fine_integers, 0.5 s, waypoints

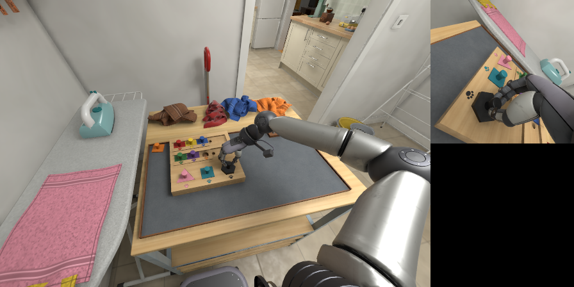R 459 -144 925, -5 6 -100, 16 99 5, 13, tips 13 26 104, 19 54 105, 6 51 105, -8 36 47. Base. Head -12 47. Camera 129 -19 1401, 67 -15 -73, -21 -98 0
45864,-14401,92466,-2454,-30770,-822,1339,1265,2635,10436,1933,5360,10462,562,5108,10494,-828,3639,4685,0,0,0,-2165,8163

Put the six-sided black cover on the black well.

45470,-14211,92056,-2507,-31629,-265,77,1341,3732,10140,1820,4731,10341,465,4700,10335,-827,3648,4687,-3,-22,0,-2249,8116
